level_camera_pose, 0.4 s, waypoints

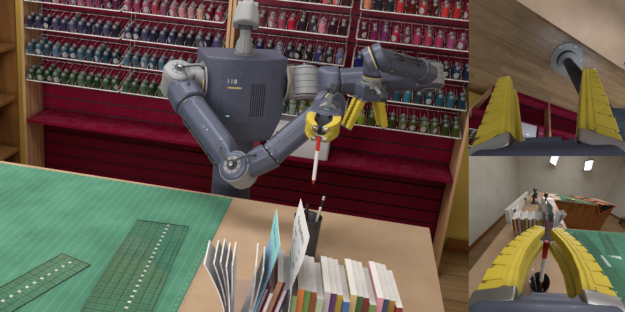R 279 554 1711, -24 7 -97, -97 0 24, 8. L 490 648 2102, 0 100 0, -93 0 -38, 110. Camera 927, 3 35 94, 100 -8 0
R570639678476507403403500524008 L622662776500600500407500462110

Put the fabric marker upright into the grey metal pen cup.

R575641671457498410410490543007
